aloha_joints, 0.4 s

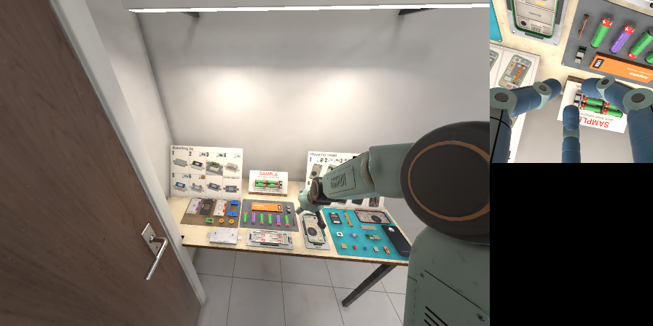R joints 3 18 117 0 9 -75, 536 -26 173, 49 -3 -87, 27 95 12, 24, tips 0 -20 147, 17 10 147, -18 10 147. Torso joints 292. Base. Camera 59 212 737, 81 2 -58, 3 -100 0
[0.046, 0.313, 2.049, 0.000, 0.149, -1.306, 0.17, 0.000, -0.020, 0.147, 0.017, 0.010, 0.147, -0.018, 0.010, 0.147, 0.292, 0.000, 0.000, 0.000]

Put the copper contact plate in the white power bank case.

[0.043, 0.503, 1.844, 0.022, 0.366, -1.511, 0.17, 0.000, -0.020, 0.147, 0.018, 0.010, 0.147, -0.018, 0.010, 0.147, 0.292, 0.000, 0.000, 0.000]
